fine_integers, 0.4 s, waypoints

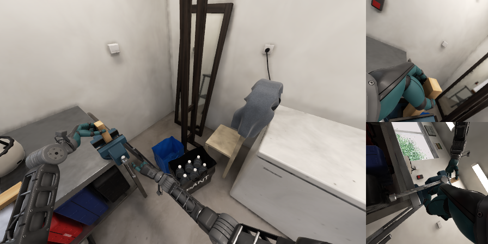R 717 -64 836, 93 1 -35, 27 63 73, 0, tips 33 78 95, 29 110 121, 5 40 64, -10 37 59. L 818 48 1138, 26 -87 -43, -96 -28 0, 39, tips 15 -19 124, 21 -73 126, 4 -74 125, -12 -74 122. Base. Camera 230 -47 1561, 62 -42 -66, -56 -83 0
71657,-6399,83587,8435,17920,5960,0,3266,7785,9491,2872,10964,12133,521,3989,6420,-993,3746,5897,81829,4845,113814,17810,-13309,11248,3948,1546,-1912,12437,2092,-7344,12575,424,-7378,12521,-1232,-7405,12165,0,0,0

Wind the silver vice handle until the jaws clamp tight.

71646,-6397,83588,8436,17920,5961,0,3277,7840,9445,2881,10940,12152,523,3952,6479,-991,3749,5889,81799,4839,113813,17810,-13309,11244,1983,1726,-4929,11641,1999,-5509,12156,375,-6426,12320,-1244,-6628,12112,-11,-1,0
